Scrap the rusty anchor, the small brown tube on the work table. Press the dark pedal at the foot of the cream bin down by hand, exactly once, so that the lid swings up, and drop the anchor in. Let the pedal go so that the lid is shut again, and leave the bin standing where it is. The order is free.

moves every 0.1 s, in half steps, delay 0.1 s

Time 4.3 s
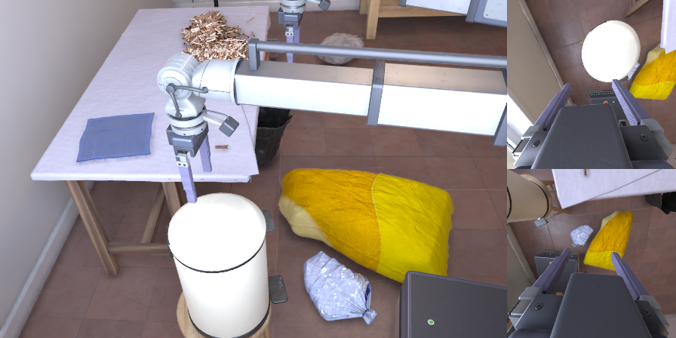C541 R523651539500600500525500597080e544588525 L467651413500600500525500597080e491588406

R502498499 L502498499
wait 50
R487498502501498504460 L513498508499498506460
R468496502501496509460 L528496520497494509460
R439496506503494515460 L550496536493490519460
R421494507503492519500 L565492544492488524500
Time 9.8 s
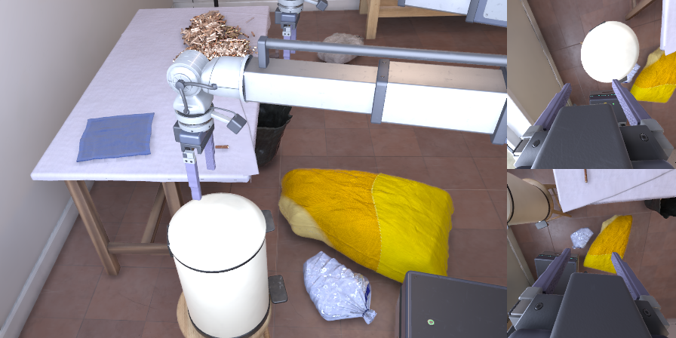C541 R517651539495600501523501597079e541588526 L471651416495600498522504597080e498588410

R407492508503490522500 L576488551494488530500
R403490506503490522463 L578486550496488531460
R403488506504490524500 L578482547497488533460
R405486505504490524500 L576478543500488533460
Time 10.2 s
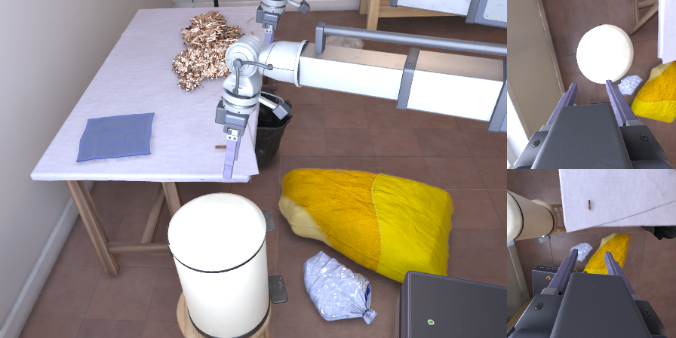C541 R499650541481598502517502599043e532588527 L485649426475597493512511599046e524588420

R405484505504492524500 L578476542505490533460
R405482505504492524500 L578474540506492532463
R406480502504492524500 L579470537508494531500
R407478501504492524500 L581468536511496531500
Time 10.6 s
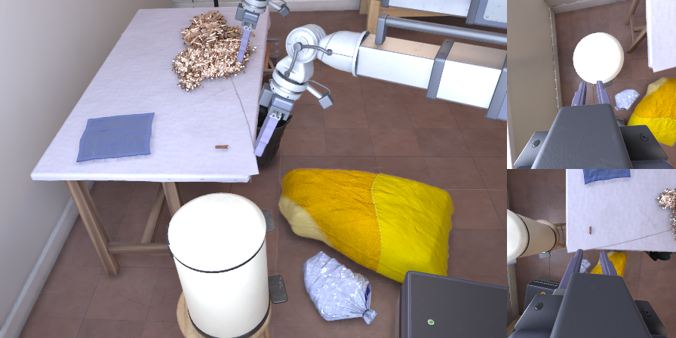C541 R481647542466594502511502599033e524588528 L500644434455589493504510599010e549588425

R410478501505494523500 L580466531514498532500
R417478501504494521500 L574466528513500527500
R438480500504496517500 L556472520511500521500
R460486500502498511500 L538480514509500513500
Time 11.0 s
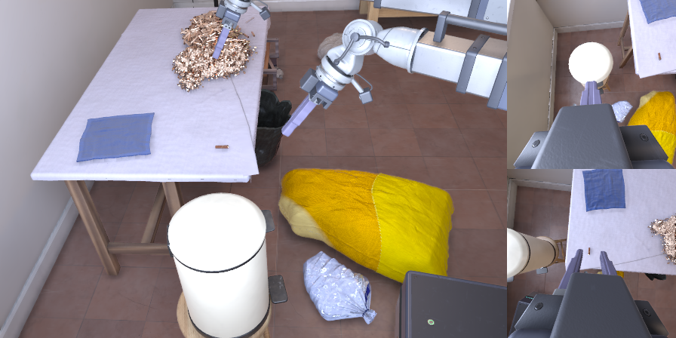C541 R465644542454589503507500600033e516588528 L513638439440580499502502600000e571588424

R480490499 L519490504
L507496500
hold
hold
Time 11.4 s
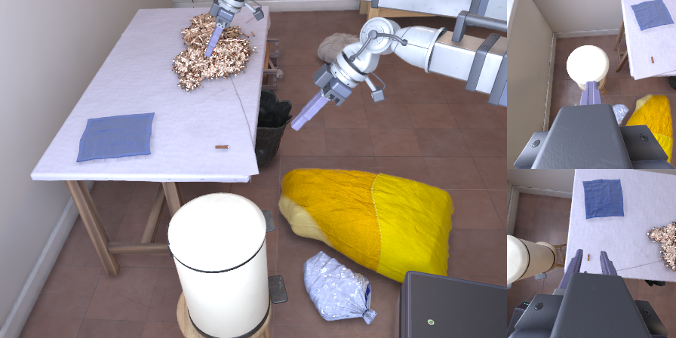C541 R462643542452588503507500600033e514588528 L516637440438578501502500600000e574588424

hold
hold
L501498497
hold
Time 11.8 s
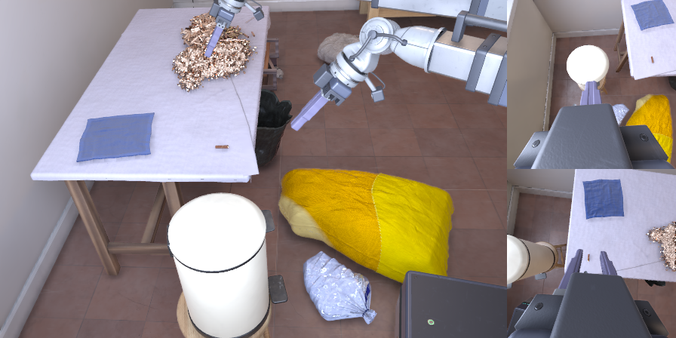C541 R462643542452588503507500600033e515588528 L516637440438578501502500600000e574588424

hold
hold
hold
hold
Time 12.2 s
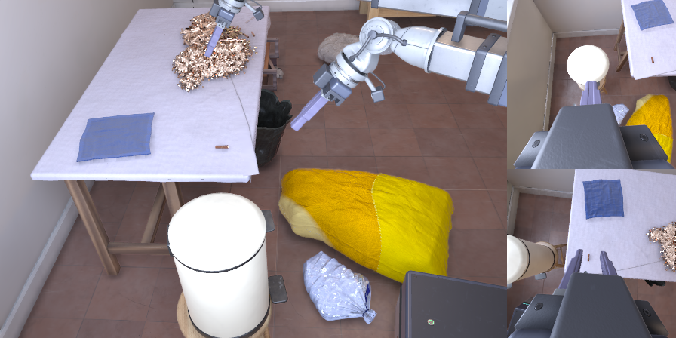C541 R462643542452588503507500600033e515588528 L516637440438578501502500600000e574588424

hold
hold
hold
hold
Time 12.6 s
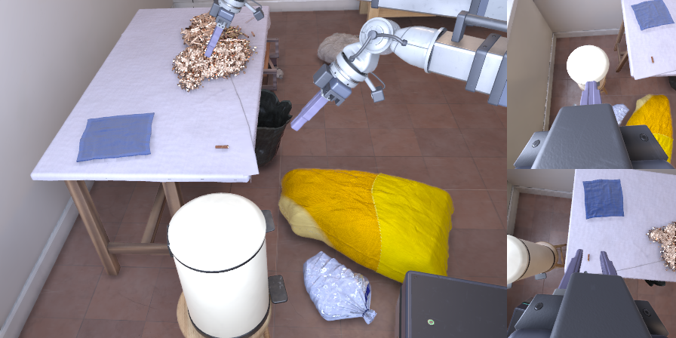C541 R462643542452588503507500600033e515588528 L516637440438578501502500600000e574588424

hold
hold
hold
R502500499 L502502499
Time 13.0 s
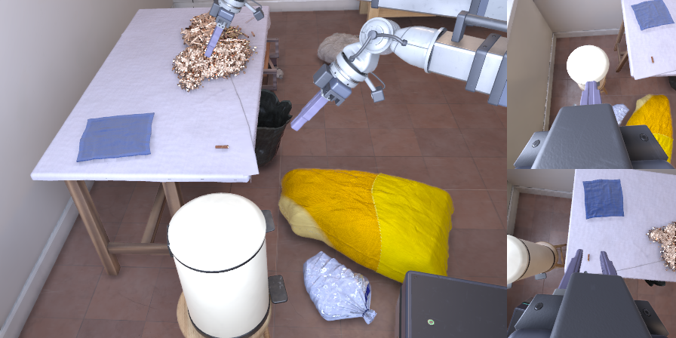C541 R462643542452588503507500600033e515588528 L516637440438578501502500600000e574588424

R502508499e501510502 L502508499e502510499
R502518499e501520502 L502518499e502520499
R500526500e500530500 L502526499e501530497
R500534500e500538500 L501536497e501538497
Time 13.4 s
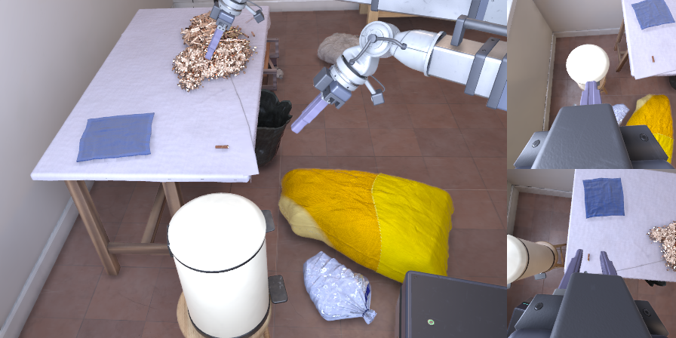C541 R462646542452588503507500600033e514591528 L516640440438578501502500600000e574591424

R500542500e500544500 L501544497e499544498
R502550499e498550501 L499552498e497550499
R501558497e496550501 L500558500e496550501
R501558497e493550500 L500560500e496550501
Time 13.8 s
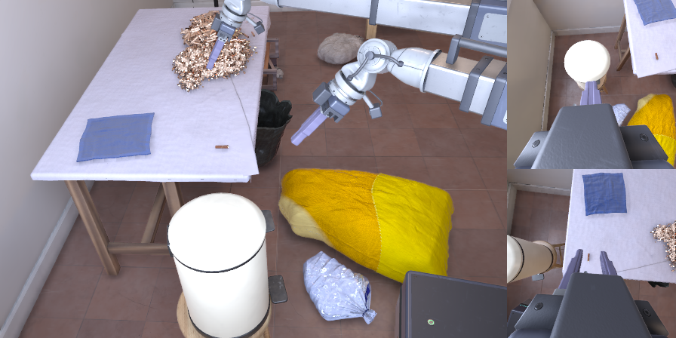C541 R462656542453588503507500600033e514600528 L516650440438579501502500600000e574600424

R501560497e493550500 L502560499e494550499
R502556499e498550501 L502556499e499550498
R502558499501500504500e498550501 L502556499e499550498
R500556500e500550500 L502556499e499550498
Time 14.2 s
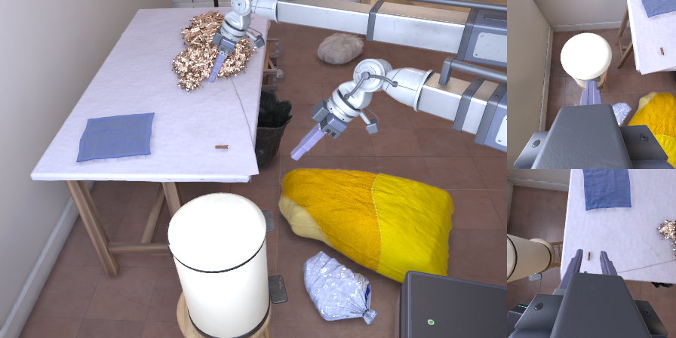C541 R462666542453588503507500600033e514610528 L516660440439579501502500600000e574610424

R500556500e500550500 L502556499e499550498
R500556500e500550500 L502554499e499550498
R502556499e500550500 L500554500e499550498
R502556499e500550500 L500556500e499550498
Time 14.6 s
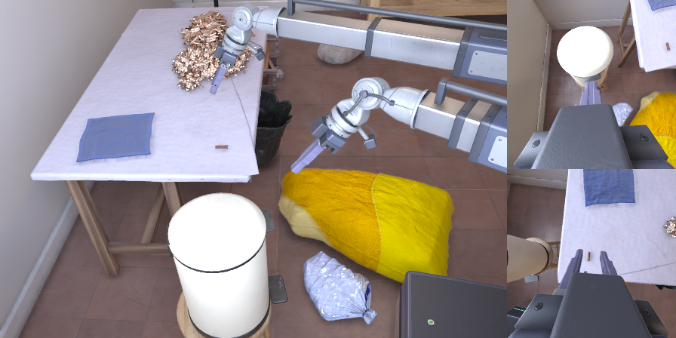C541 R462676542453588503507500600033e514620528 L516670440439579501502500600000e574620424

R502556499e500550500 L500556500e497550499
R502558499e498550501 L502556499e499550498
R500556500e498550501 L502556499e499550498
R499558498e497550499 L502556499e499550498
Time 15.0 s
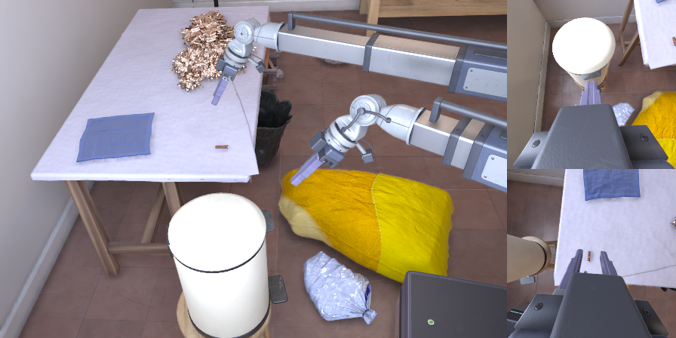C541 R462686542453588503507500600033e514630528 L516680440439579501502500600000e574630424

R499558498e497550499 L501556497e499550498
R501558497e499550498 L499556498e499550498
R502556499e500550500 L500556500e499550498
R502558499e500550500 L500558500e497550499
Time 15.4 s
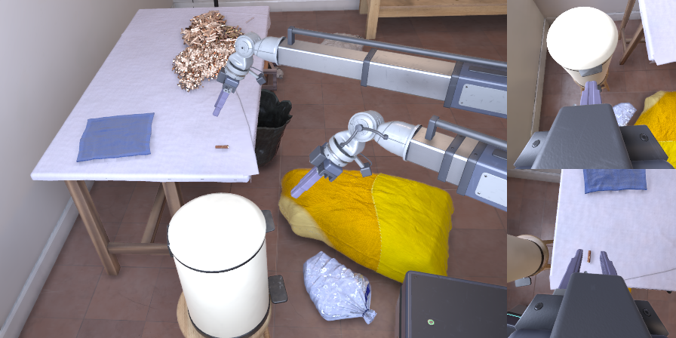C541 R462696542453588503507500600033e514640528 L516690440439579501502500600000e573640424

R502556499e500550500 L502556499e501550497
R502556499e498550501 L502556499e501550497
R500556500e500550500 L502556499e502550499
R500556500e498550501 L502554499e502550499
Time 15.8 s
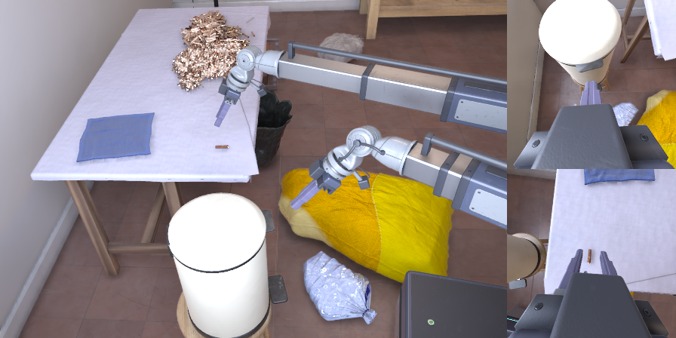C541 R462706542453588503507500600033e514650528 L516700440439579501502500600000e574650424

R500556500e498550501 L502554499e501550497
R502556499e500550500 L500554500e499550498
R502556499e500550500 L500556500e497550499
R502554499e500550500 L500554500e499550498
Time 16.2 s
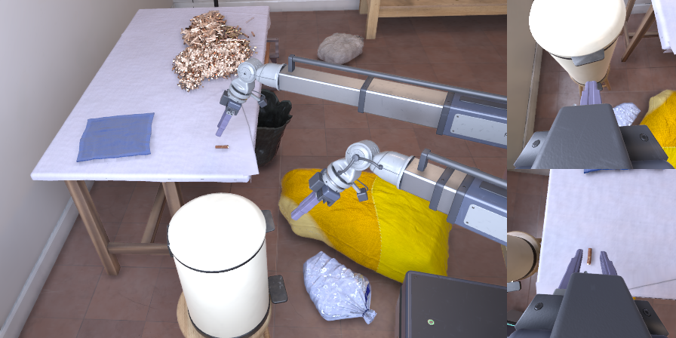C541 R462716542453588503507500600033e514660528 L516710440439579501502500600000e574660424

R500548500e504550499 L502548499e503550498
R500538500e507546500 L502538499e508546497
R500528500e504534499 L502528499e505534497
R501516497e502520499 L499516498e502520499
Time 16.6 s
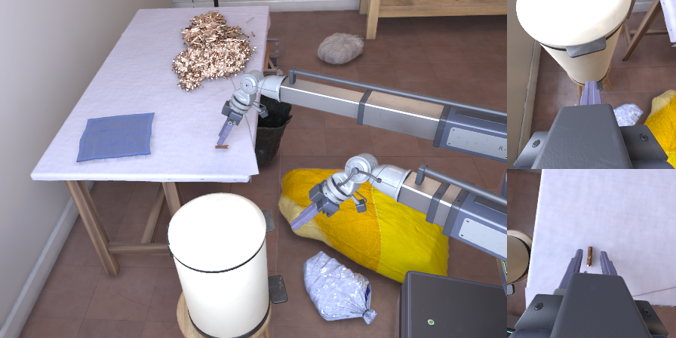C541 R462724542452588503507500600033e515669528 L516718440438578501502500600000e574669424

hold
hold
L502498499
L502498499
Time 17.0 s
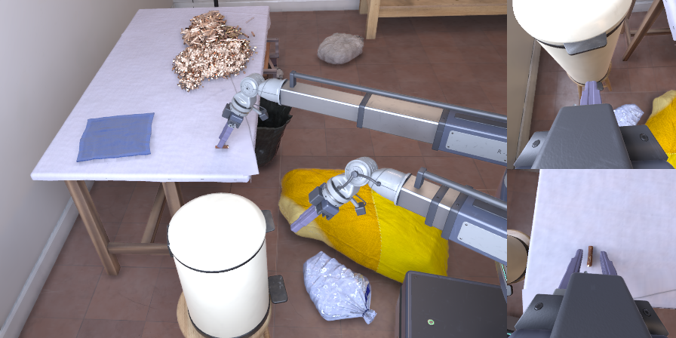C541 R462725542452587503507500600033e515670528 L516719440438578501502500600000e574670424

R500498500
hold
hold
hold
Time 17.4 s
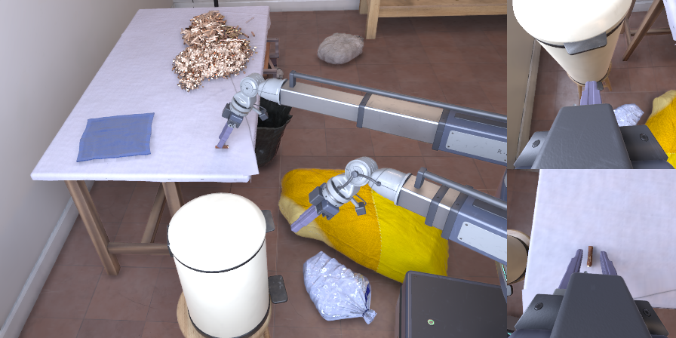C541 R462725542452588503507500600033e515670528 L516719440438578501502500600000e574670424

hold
hold
hold
hold
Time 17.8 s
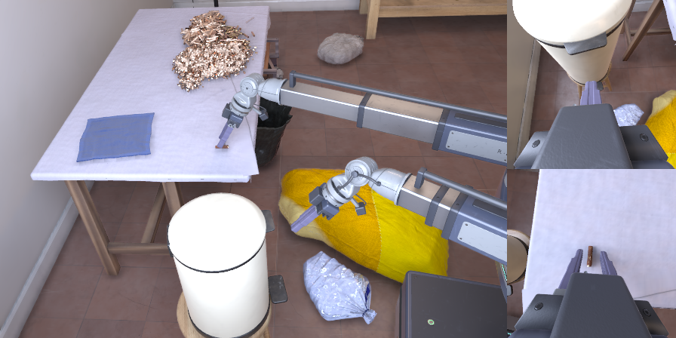C541 R462725542452588503507500600033e515670528 L516719440438578501502500600000e574670424

hold
hold
hold
hold
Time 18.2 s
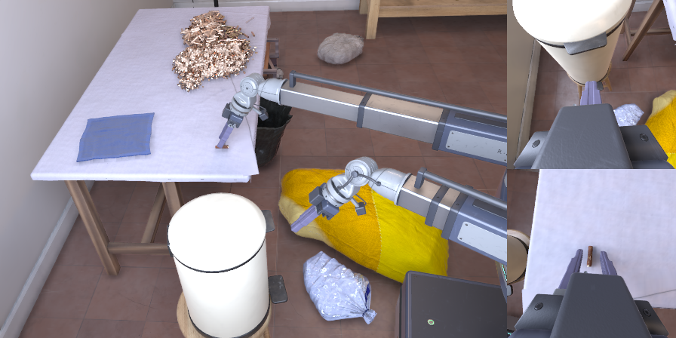C541 R462725542452588503507500600033e515670528 L516719440438578501502500600000e574670424

hold
hold
R502500499501500497500
R502506499500500493500
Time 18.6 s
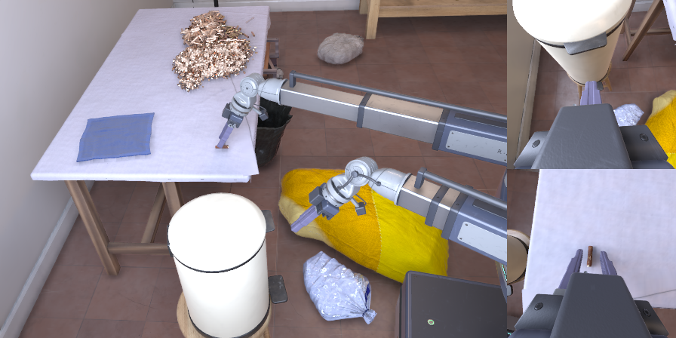C541 R462725542452588503507500600033e514670528 L516719440438578501502500600000e574670424

R501510497500500488500
R501510497498500487500
R501510497498500487500
R502510499500500486500
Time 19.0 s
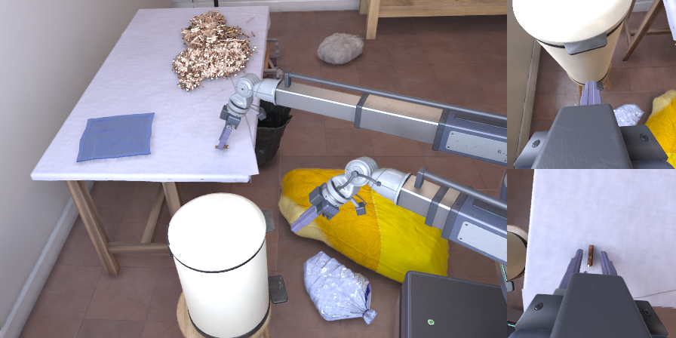C541 R462728542459591503507500600033e510670528 L516719440438578501502500600000e574670424

R502512499499500484500
R500512500498500482500
R500510500499500484500
R500506500500500488500
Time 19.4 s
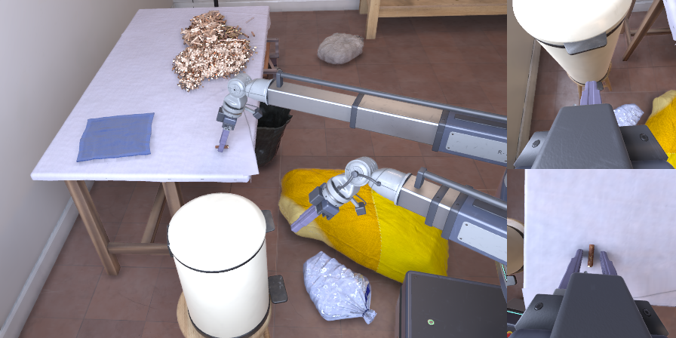C541 R462730542470595502507500600033e504670529 L516719440438578501502500600000e574670424

R500498500500500500500
hold
hold
hold
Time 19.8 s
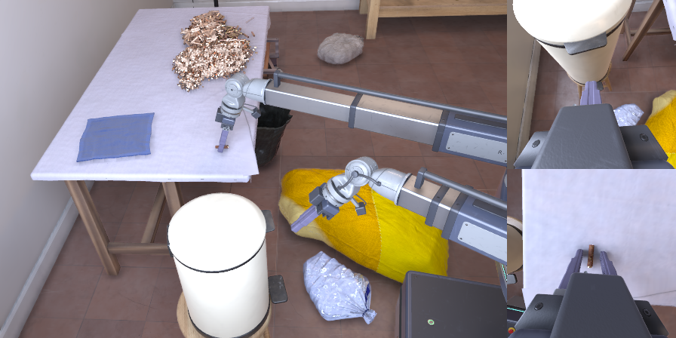C541 R462730542470595502507500600033e504670529 L516719440438578501502500600000e574670424

hold
hold
hold
R500498500500500500467
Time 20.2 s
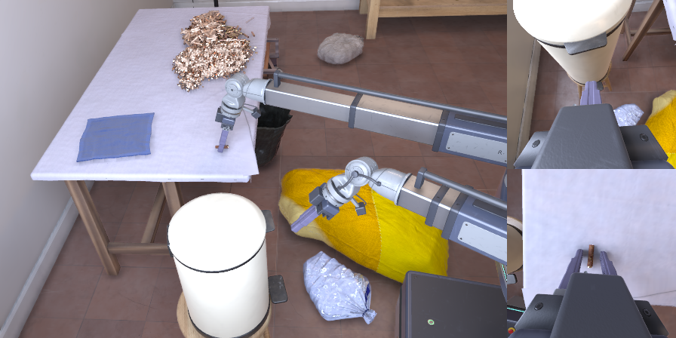C541 R462730542470595502507500600033e504670529 L516719440438578501502500600000e574670424

hold
hold
hold
hold
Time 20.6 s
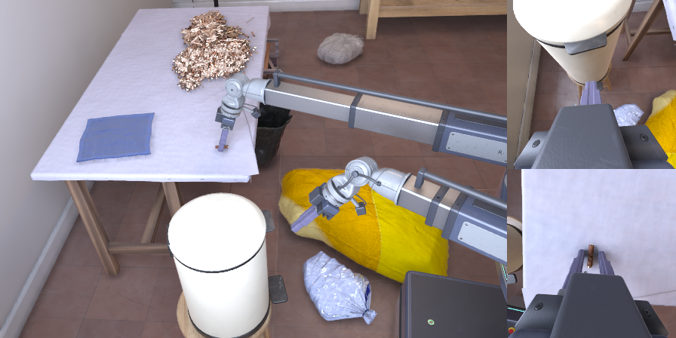C541 R462730542470595502507500600017e503670529 L516719440438578501502500600000e574670424

hold
hold
hold
hold
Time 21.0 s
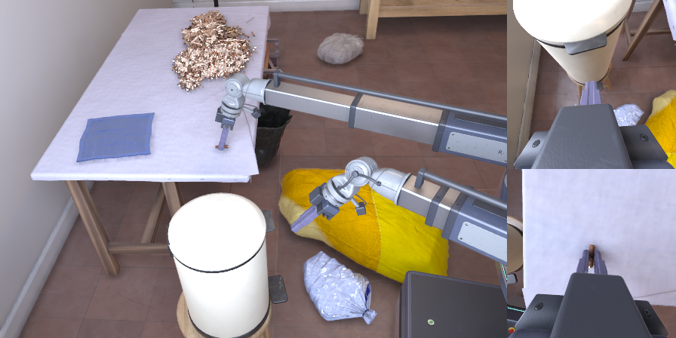C541 R462730542470595502507500600009e503670529 L516719440438578501502500600000e574670424

hold
R499492498500500507500
R496486498501498516500
R496476493499496527500
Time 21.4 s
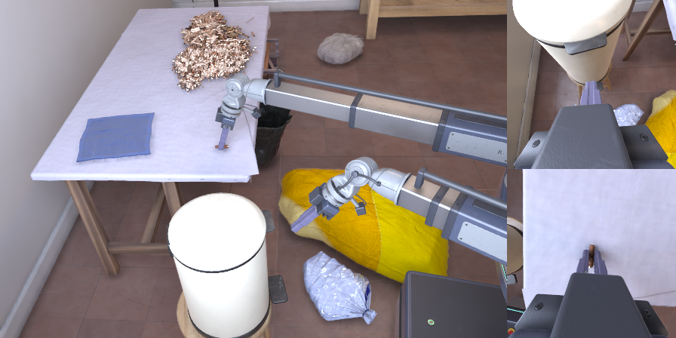C541 R462729541466594502506500600009e506670529 L516719440438578501502500600000e574670424

R493464490500496536500
R496454486499496542500
R499448479498494544500
R504444469497492543500
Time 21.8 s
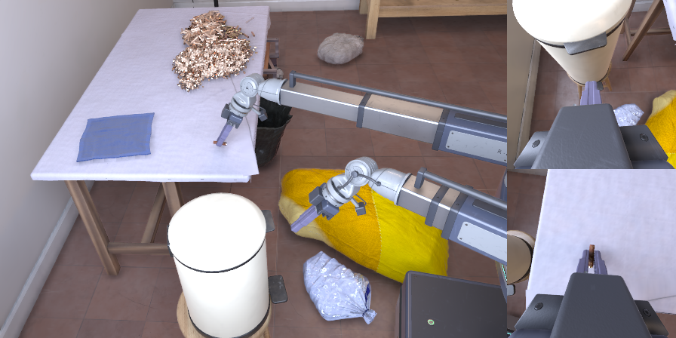C541 R461722539444583499503503600009e518670528 L516719440438578501502500600000e574670424

R508440454493490540500
R513440432488484537500
R517442413484478534500
R520442399482474531500
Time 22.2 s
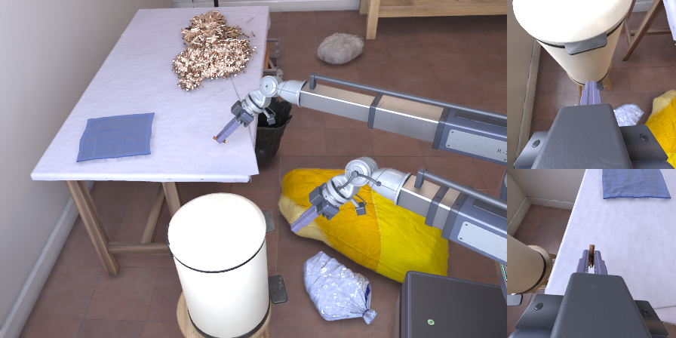C541 R463712527426566488492509599009e531670523 L516719440438578501502500600000e574670424

R521444393483472528500
R521442393481470526500
R524440394481470526500
R527436399481470526500
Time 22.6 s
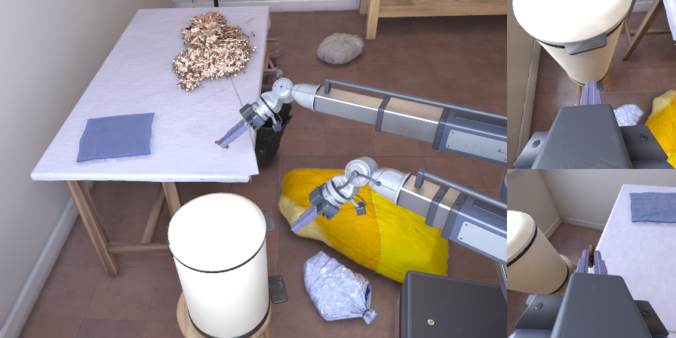C541 R467702507420550467471517594009e539670516 L516719440438578501502500600000e574670424

R529434402483472528500
R531430408484472530500
R535426410485474531500
R539422417486474533500
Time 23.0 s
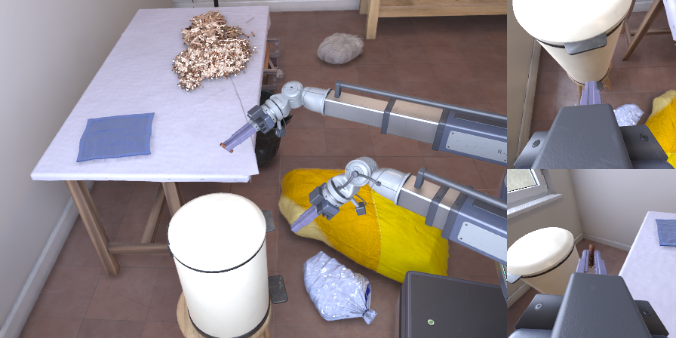C541 R473689490420530448452520585009e545670511 L516719440438578501502500600000e574670424

R541422423486476533500
R542418429485478536500
R544418435485480536500
R548416442486482538500
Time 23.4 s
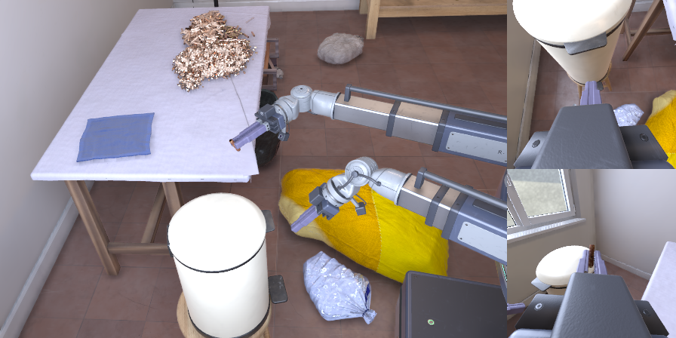C541 R481675476425507435436514575009e551670506 L516719440438578501502500600000e574670424

R550418448486484538500
R551418454486486538500
R550424463487490535500
R540442474489492527500
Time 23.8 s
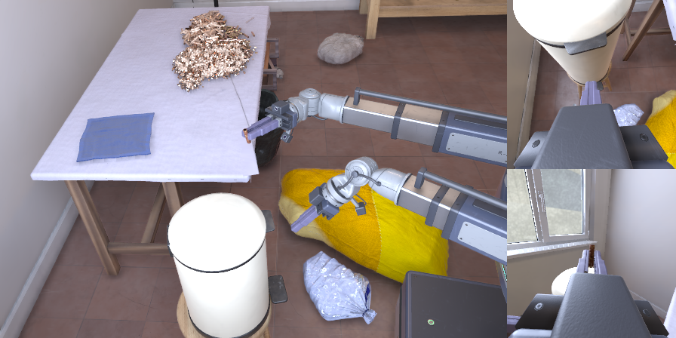C541 R491660467432483429427504568009e556670501 L516719440438578501502500600000e574670424

R527460482492496517500
R512480492497498509500
R505490497
hold
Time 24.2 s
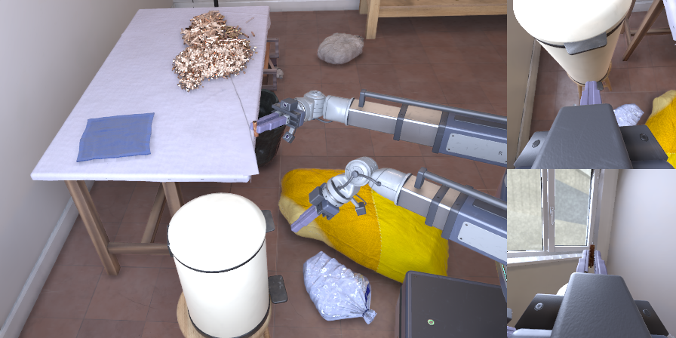C541 R494655465435475428426500567009e558670499 L516719440438578501502500600000e574670424

hold
hold
hold
R500500500 L500500500
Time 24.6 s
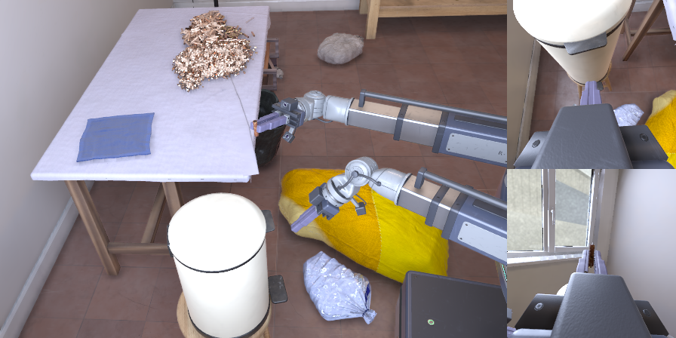C541 R494655465435475428426500567009e558670499 L516719440438578501502500600000e574670424

R500506500e498508501 L500506500e500508500
R500516500e498518501 L500516500e500518500
R500528500e498530501 L500528500e500530500
R500538500e498540501 L500538500e500540500
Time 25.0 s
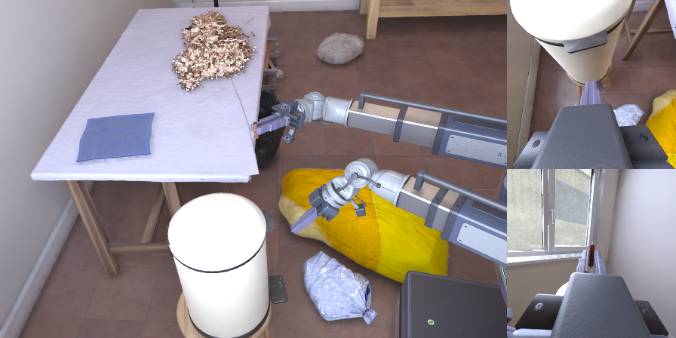C541 R494658465435476428426500567009e558673500 L516722440438578501502500600000e574673424

R502548499e500546500 L502548499e498546501
R502556499e500550500 L502556499e496550501
R502560499e501552502 L502562499e493552500
R500558500e499550503 L499560498e493550500
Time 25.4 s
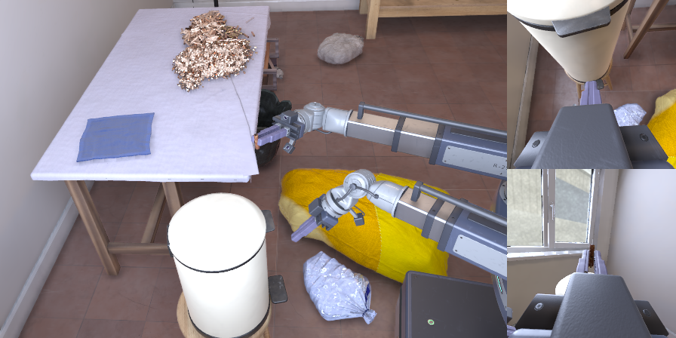C541 R495668465435476428426500567009e558682500 L516732440439579501502500600000e574682424

R499558498e498550501 L500558500e496550501
R499554498e498550501 L500556500e498550501
R499556498e498550501 L500558500e498550501
R500554500e498550501 L500558500e497550499
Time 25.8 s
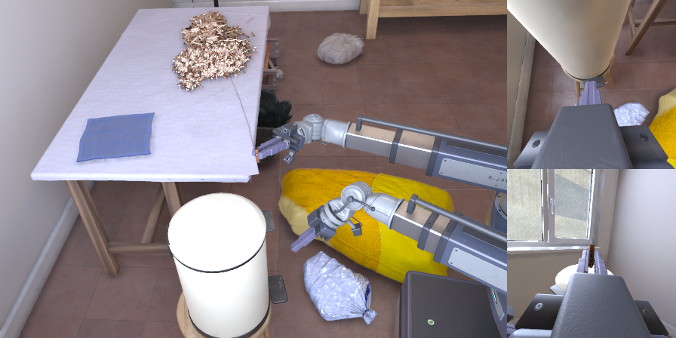C541 R494678465435477428426500567009e558692500 L516742440439579501502500600000e574692424

R500554500e500550500 L500556500e498550501
R502554499e500550500 L500556500e500550500
R502554499e500550500 L500556500e500550500
R502552499e500550500 L500556500e500550500
